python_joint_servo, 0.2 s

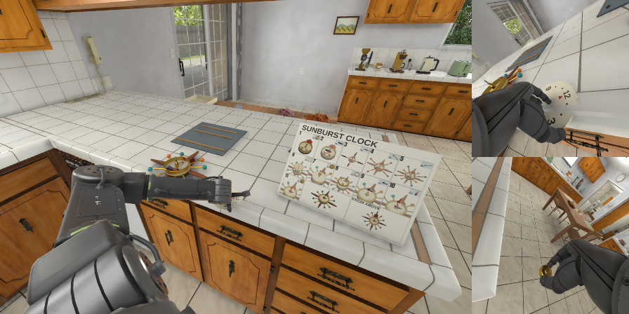R joints 81 19 -80 44 51 -63 51, 742 -202 107, 0 0 -100, 95 -32 0, 8, tips 13 26 104, 13 56 106, 5 38 53, -9 36 47, -18 35 42. L joints 11 80 -35 110 28 -67 105, 454 486 9, 16 -3 -99, -50 -86 -6, 33, tips 13 -10 105, 13 -74 105, 5 -37 59, -8 -34 53, -18 -33 48. Torso joints 799. Base. Head 48 33. Camera 114 68 570, 56 62 -54, 74 -67 0
right.servo_j([1.413, 0.327, -1.397, 0.776, 0.894, -1.098, 0.885])
right.gripper.move(0.008)
right.move_thumb(0.013, 0.026, 0.104)
right.move_index(0.013, 0.056, 0.106)
right.move_middle(0.005, 0.038, 0.053)
right.move_ring(-0.009, 0.036, 0.047)
right.move_little(-0.018, 0.035, 0.042)
left.servo_j([0.189, 1.404, -0.603, 1.916, 0.496, -1.164, 1.840])
left.gripper.move(0.033)
left.move_thumb(0.013, -0.010, 0.105)
left.move_index(0.013, -0.074, 0.105)
left.move_middle(0.005, -0.037, 0.059)
left.move_ring(-0.008, -0.034, 0.053)
left.move_little(-0.018, -0.033, 0.048)
torso.move(0.799)
base.move(0.000, 0.000, 0.000)
head.move(0.832, 0.571)

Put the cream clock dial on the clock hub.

right.servo_j([1.413, 0.327, -1.397, 0.775, 0.894, -1.098, 0.884])
right.gripper.move(0.000)
right.move_thumb(0.015, 0.042, 0.099)
right.move_index(0.015, 0.039, 0.101)
right.move_ring(-0.009, 0.035, 0.047)
left.servo_j([0.174, 1.420, -0.606, 1.932, 0.494, -1.160, 1.862])
left.gripper.move(0.032)
left.move_thumb(0.013, -0.009, 0.104)
left.move_index(0.013, -0.071, 0.106)
left.move_middle(0.005, -0.037, 0.060)
left.move_ring(-0.009, -0.034, 0.053)
left.move_little(-0.017, -0.033, 0.048)
head.move(0.831, 0.572)
